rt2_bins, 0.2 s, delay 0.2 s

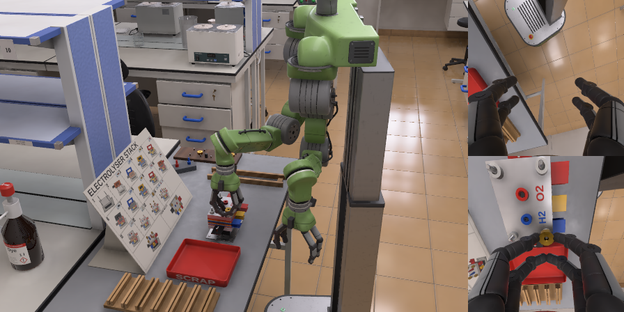R 342 146 121, 1 6 -100, -97 24 0, 18, tips 19 -16 146, 18 18 147, -18 6 142, -18 -5 142. L 113 347 131, 0 0 -100, -83 56 0, 93, tips 18 54 147, 18 -54 147, -18 -55 146, -18 55 147. Base. Camera 179 1517 1076, 8 -88 -48, -100 -8 -4

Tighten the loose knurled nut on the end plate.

0 131 123 128 128 129 42 249 128 128 128 128 130 129 128 129 129 128 127 129 128 128 128 128 128 128 67 128 128 128 128 128 128 128 128 128 128 128 128 128 128 128
